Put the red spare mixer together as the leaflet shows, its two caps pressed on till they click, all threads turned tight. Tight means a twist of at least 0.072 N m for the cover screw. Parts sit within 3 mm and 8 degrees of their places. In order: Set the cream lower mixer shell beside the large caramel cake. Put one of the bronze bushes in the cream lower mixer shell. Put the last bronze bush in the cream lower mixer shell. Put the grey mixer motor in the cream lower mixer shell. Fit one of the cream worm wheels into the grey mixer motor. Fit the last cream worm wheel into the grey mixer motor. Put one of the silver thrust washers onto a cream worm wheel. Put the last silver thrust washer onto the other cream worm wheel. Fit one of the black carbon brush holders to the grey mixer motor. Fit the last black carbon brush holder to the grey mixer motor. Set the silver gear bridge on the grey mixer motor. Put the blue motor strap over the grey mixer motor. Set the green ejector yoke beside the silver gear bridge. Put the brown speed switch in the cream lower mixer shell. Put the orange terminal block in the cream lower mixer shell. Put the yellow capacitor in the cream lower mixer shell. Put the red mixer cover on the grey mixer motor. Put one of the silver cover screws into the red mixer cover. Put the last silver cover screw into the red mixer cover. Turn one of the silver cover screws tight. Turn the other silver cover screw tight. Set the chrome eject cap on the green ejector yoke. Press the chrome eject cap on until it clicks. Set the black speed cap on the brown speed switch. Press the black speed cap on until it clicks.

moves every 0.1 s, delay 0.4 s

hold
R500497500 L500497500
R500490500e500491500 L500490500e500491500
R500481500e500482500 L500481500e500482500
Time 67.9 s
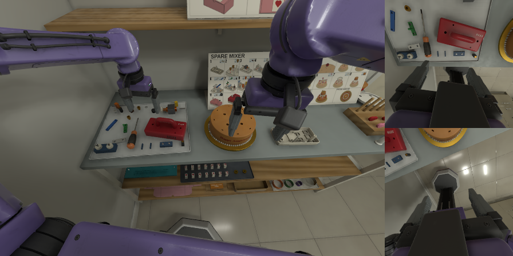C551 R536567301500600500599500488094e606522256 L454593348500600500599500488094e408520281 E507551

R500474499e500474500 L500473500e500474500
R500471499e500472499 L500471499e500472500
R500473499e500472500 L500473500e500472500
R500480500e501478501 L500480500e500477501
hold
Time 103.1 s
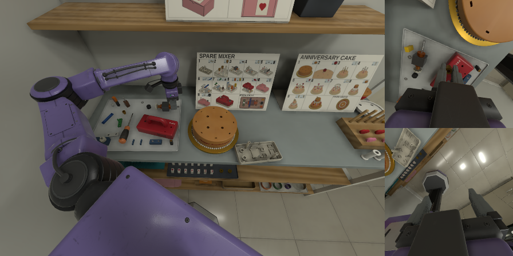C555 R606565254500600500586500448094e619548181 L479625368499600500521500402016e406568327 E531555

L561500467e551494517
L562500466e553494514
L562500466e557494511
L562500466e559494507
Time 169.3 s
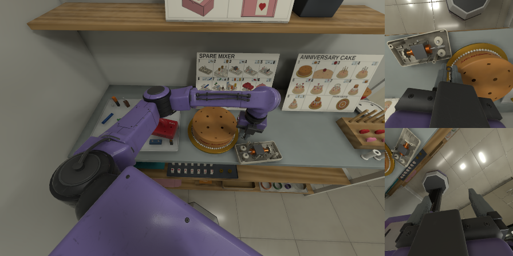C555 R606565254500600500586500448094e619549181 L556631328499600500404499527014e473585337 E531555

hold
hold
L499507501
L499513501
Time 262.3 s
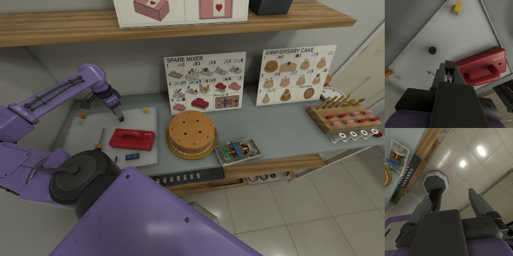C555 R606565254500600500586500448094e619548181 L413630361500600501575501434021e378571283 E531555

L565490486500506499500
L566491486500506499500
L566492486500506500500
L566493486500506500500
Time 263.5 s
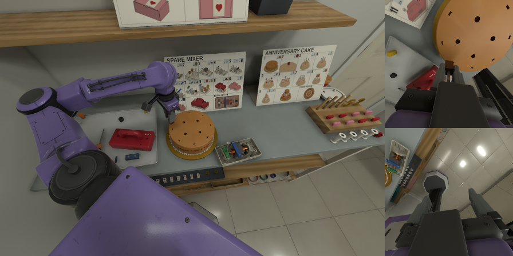C555 R606565254500600500586500448094e619548181 L478621347499600500560501420021e397573319 E531555

L566500486500506499500e561500525
L566501486500506499500e562501519
L565502486500506499500e564501515
L565503486500506499500e565502509
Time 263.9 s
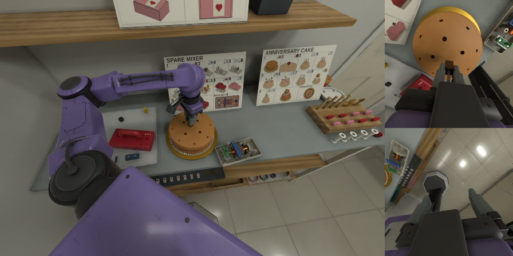C555 R606565254500600500586500448094e619549181 L500620343499600500555501416021e415573333 E531555

L565505486500507499500e565503505
L566505487500507499500e566504499
L566506487500507499500e566507494
L566506487500508499500e564506490
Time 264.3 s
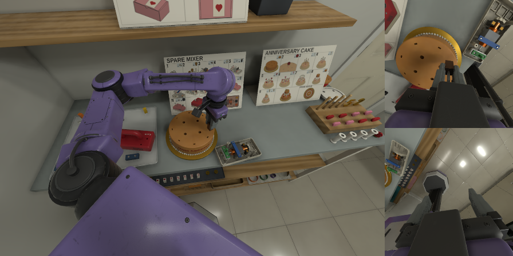C555 R606565254500600500586500449094e619548181 L522620338499600500549500413021e436573340 E531555

L565507487501509499500e564507484
L563508487501509499500e561508480
L559506488500509499500e555506477
L548509490500508499500e546506478
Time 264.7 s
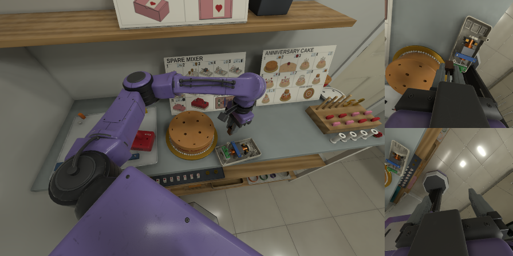C555 R606566254500600500586500449094e619549181 L544623333499600499542500409021e459575341 E531555

L537508494500506499500e534505481
L522506497501504499500
hold
hold
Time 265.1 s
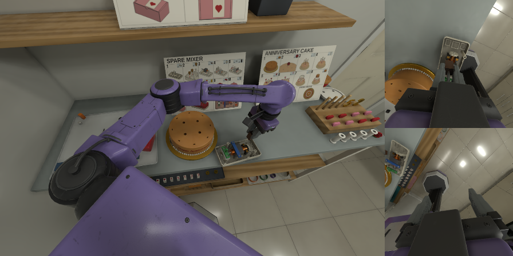C555 R606566254500600500586500449094e619549181 L565625329499600500532500405021e480577335 E531555

hold
hold
hold
hold
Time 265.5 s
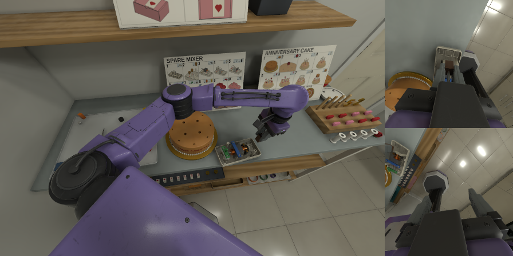C555 R606565254500600500586500448094e619549181 L572627327499600500528501404021e489577330 E531555

L499509500
L498519500
L498529500e499518499
L498534500499500500500
L499534501
L500532500
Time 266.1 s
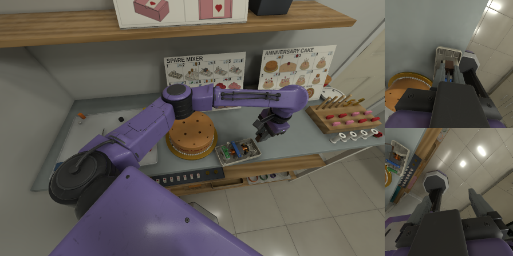C555 R606565254500600500586500448094e619549181 L572627327500600500528501404021e489578330 E531555

L500526500
L500520500
L500513501
L501508501e501506498
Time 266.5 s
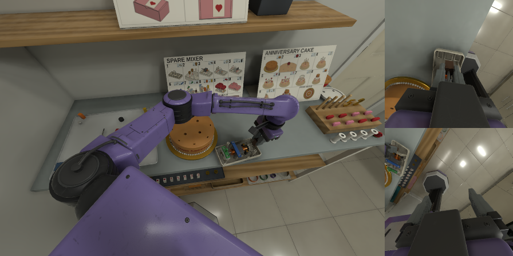C555 R606565254500600500586500448094e619549181 L572638327499600500527500404021e488584330 E531555

L502505501e502507497
L502504500e503506497
L501503500e503504498
L500503500e502502499
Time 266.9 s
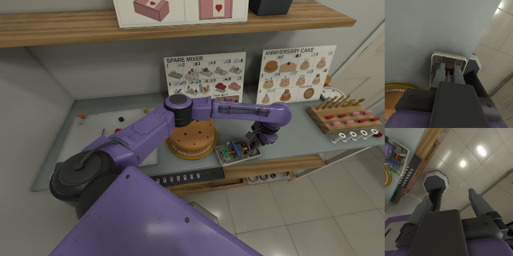C555 R606565254500600500586500448094e619549181 L572645328499600500528500404021e488587329 E531555

hold
hold
hold
hold
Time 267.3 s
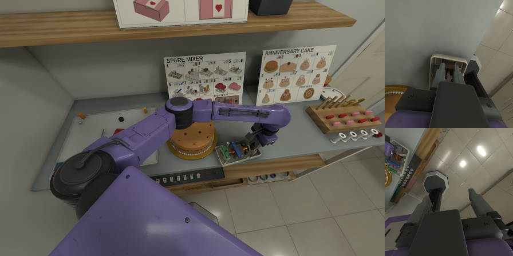C555 R606565254500600500586500448094e619549181 L572647328499600499527500404021e489589328 E531555

hold
L500500500
L500502500
hold
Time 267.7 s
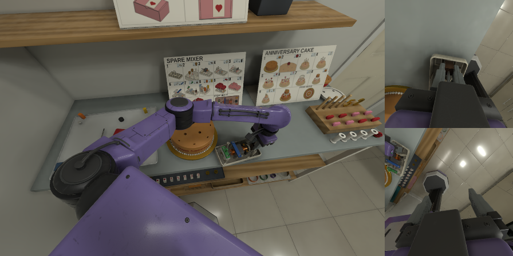C555 R606565254500600500586500448094e619549181 L572647328499600500527500404021e489589328 E531555

L500503500
hold
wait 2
L500500500500500500510
L500500500500500500505
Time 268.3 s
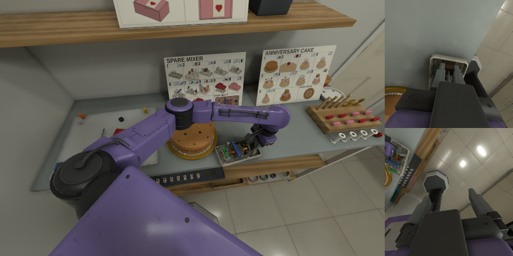C555 R606565254500600500586500448094e619549181 L572648328499600500527500404021e489589328 E531555

L500499500
L499492500
L499484500
L499475500
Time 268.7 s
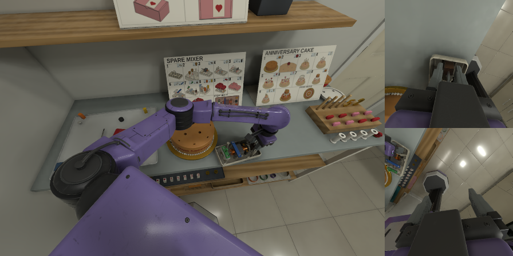C555 R606565254500600500586500448094e619549181 L572648328499600500527500404031e489589328 E531555

L499468500
L494462501500497500500e495482507
L486459503500493500500e488481511
L468464508500487500500e471482519
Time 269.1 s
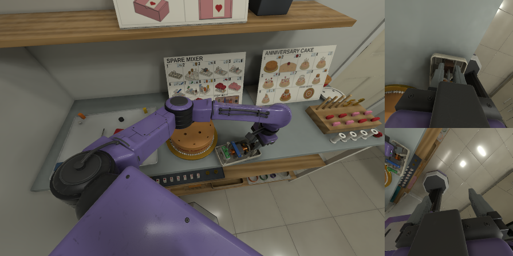C555 R606565254500600500586500448094e619549181 L572646328499600500527500404026e489588328 E531555

L451474511500483500514e453483525
L438485514500480500500e441487526
L432494514500479500500e435492522
L430498514499478501500e432492517
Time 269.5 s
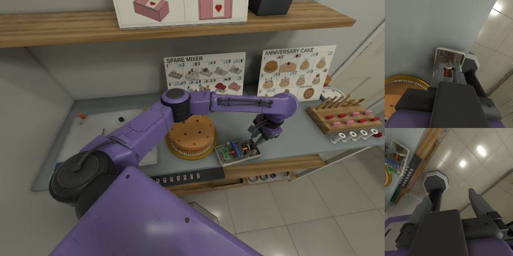C555 R606566254500600500586500448094e619549181 L570633328500600500532500405026e487582331 E531555

L429500514499478501500e432495511
L429501514499478501500e429494506
L430500515499478501500e430494500
L429501515499478501500e431494494
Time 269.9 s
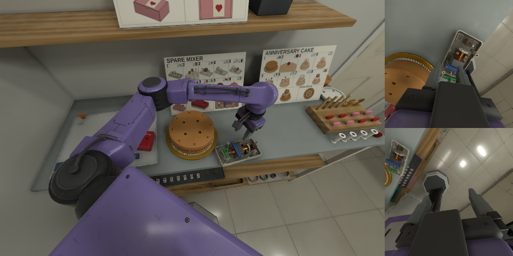C555 R606566254500600500586500449094e619549181 L550628333501600500552500415040e469578339 E531555

L429501515499478501500e431496488
L429501514500478501500e432496483
L430501514500478501500e434496477
L430501514500479501500e435498471
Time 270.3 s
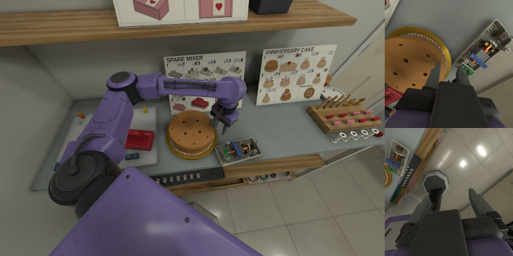C555 R606565254500600500586500448094e619548181 L527627338500600500572500430040e446575342 E531555

L430500515500479501500
L429501515500478501500
L433500514500479501500
L452500510500485500500
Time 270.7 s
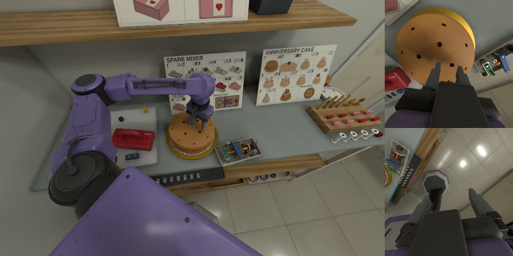C555 R606565254500600500586500448094e619548181 L504627343500600500587500450040e423574337 E531555

L474501505
hold
L498501501499499501500
hold
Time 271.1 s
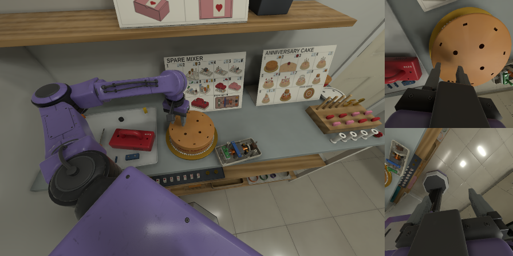C555 R606565254500600500586500449094e619549181 L482627347500600500596500472040e403573325 E531555

hold
hold
L477499505500493500500
L456500510500486500500
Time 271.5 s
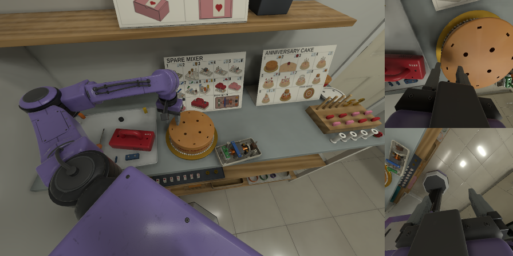C555 R606565254500600500586500448094e619549181 L477628348500600500597500477040e398573320 E531555

L438500513500481500500
L432500513501479500500
L430500514500479500500e471498453
L430500514500479501500e476497455
